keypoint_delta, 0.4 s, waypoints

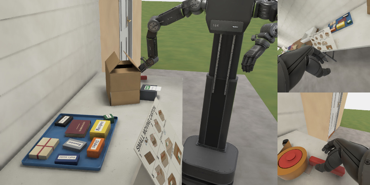R 2 665 1980, -61 79 -1, -2 0 100, 45, tips 13 11 105, 18 68 105, 4 69 105, -11 69 102, -23 71 91. L 529 361 1140, 0 100 0, 87 0 50, 24, tips 13 -21 104, 18 -58 106, 3 -57 106, -10 -58 102, -23 -60 92. Base. Camera 746, 1 40 92, 100 -1 0

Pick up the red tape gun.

R494513500499501505500501494t500506499i500497500m500499500r500498500l500498500 L501500500494500498502500502t500500500i499501500m500499500r500499500l500499500 B500500500
